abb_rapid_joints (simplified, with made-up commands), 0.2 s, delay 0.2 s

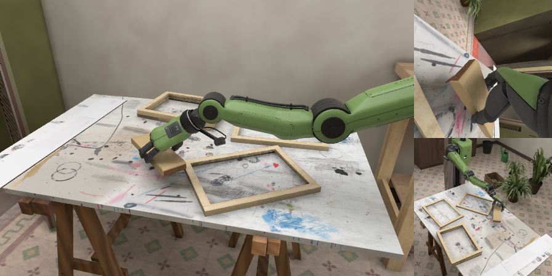R joints 60 -5 38 -46 -58, 818 -120 81, 48 -44 -76, 68 73 0, 65, tips 16 7 125, 24 87 125, 7 87 125, -10 42 56. Torso joints 585. Camera 488 610 546, 22 -86 -47, -97 -25 0
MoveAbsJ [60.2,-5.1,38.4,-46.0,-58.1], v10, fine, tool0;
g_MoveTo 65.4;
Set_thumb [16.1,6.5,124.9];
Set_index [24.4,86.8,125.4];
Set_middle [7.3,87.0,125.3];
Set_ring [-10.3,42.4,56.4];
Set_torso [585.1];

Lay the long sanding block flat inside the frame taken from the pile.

MoveAbsJ [59.7,-5.2,38.7,-45.6,-58.5], v150, fine, tool0;
g_MoveTo 50.8;
Set_thumb [19.1,52.2,113.8];
Set_index [22.3,61.0,122.3];
Set_middle [6.1,63.1,119.4];
Set_ring [-10.3,42.4,56.3];
Set_torso [628.1];
